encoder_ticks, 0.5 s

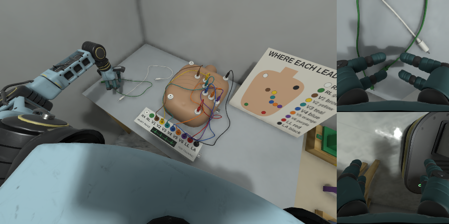R joints -43 7 0 58 -163 18 75, -52 -290 429, -5 0 -100, -5 100 0, 112, tips 19 -66 131, 19 66 131, -19 66 131, -19 -66 131. L joints 20 66 -23 88 71 -86 30, 447 462 822, 3 -5 -100, -92 -40 0, 20, tips 19 18 109, 19 -18 109, -19 -18 109, -19 18 109. Torso joints 678. Base. Head 20 62. Camera 111 23 1359, 44 16 -88, 33 -94 0
1559,2124,2051,2709,190,2258,2903,112,19,-66,131,19,66,131,-19,66,131,-19,-66,131,2280,2804,1785,3044,2854,1066,2388,20,19,18,109,19,-18,109,-19,-18,109,-19,18,109,678,0,0,2048,2270,2753

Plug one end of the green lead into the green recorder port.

1559,2124,2051,2709,189,2258,2903,112,19,-66,131,19,66,131,-19,66,131,-19,-66,131,2308,2816,1746,2978,2856,1079,1899,20,19,18,109,19,-18,109,-19,-19,109,-19,18,109,678,0,0,2048,2269,2753
